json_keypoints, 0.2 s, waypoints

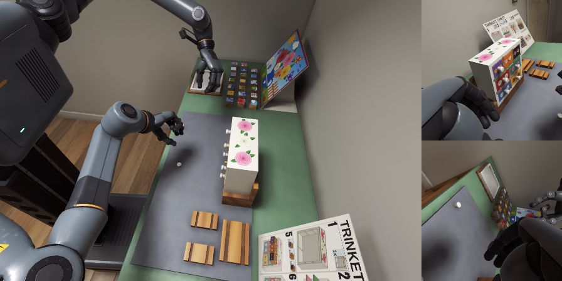R 412 99 176, 50 -7 -87, 20 98 4, 30, tips 17 24 123, 26 70 125, 6 70 125, -13 40 66. L 501 303 240, -27 -32 -91, -76 65 0, 25, tips 17 -26 123, 25 -67 125, 6 -67 124, -13 -40 66. Base. Camera 547 -357 719, -1 64 -77, 100 4 2
{"right": {"points": [352.9, 107.1, 279.5, 407.3, 74.6, 174.6, 417.4, 123.3, 176.5], "thumb": [16.8, 23.6, 123.4], "index": [25.6, 69.6, 125.0], "middle": [5.6, 70.1, 124.6], "ring": [-13.1, 40.0, 66.3]}, "left": {"points": [533.4, 341.1, 348.7, 483.7, 317.7, 239.7, 517.7, 288.3, 239.7], "thumb": [16.9, -25.9, 123.2], "index": [25.4, -67.4, 124.9], "middle": [5.6, -67.2, 124.4], "ring": [-13.1, -40.1, 66.3]}, "base": [0.0, 0.0, 0.000]}

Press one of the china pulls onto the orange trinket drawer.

{"right": {"points": [373.8, 96.9, 252.1, 399.2, 67.6, 135.8, 411.1, 116.2, 136.9], "thumb": [16.9, 23.1, 123.4], "index": [25.4, 69.7, 125.0], "middle": [5.6, 70.5, 124.5], "ring": [-13.2, 40.0, 66.0]}, "left": {"points": [533.5, 340.9, 348.8, 483.8, 317.5, 239.7, 518.0, 288.0, 239.8], "thumb": [17.0, -26.0, 123.2], "index": [25.0, -67.4, 124.9], "middle": [5.6, -67.4, 124.4], "ring": [-13.2, -40.1, 66.4]}}
